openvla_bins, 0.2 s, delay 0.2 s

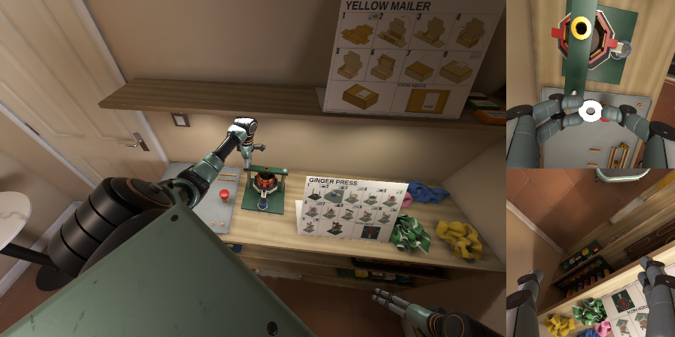R 446 434 509, 17 51 85, -75 -49 44, 126, tips 0 -75 146, 12 74 147, -12 74 147. L -29 -12 839, 0 67 74, -5 74 -67, 19, tips 0 20 129, 12 -16 130, -12 -15 130. Base. Head 41 48. Camera 1705, 0 -67 -74

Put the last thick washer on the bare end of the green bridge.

128 128 128 128 128 128 255 128 128 128 128 128 128 128 128 128 129 129 134 128 130 131 9 128 128 128 128 128 128 128 128 128 128 128 128 128 128
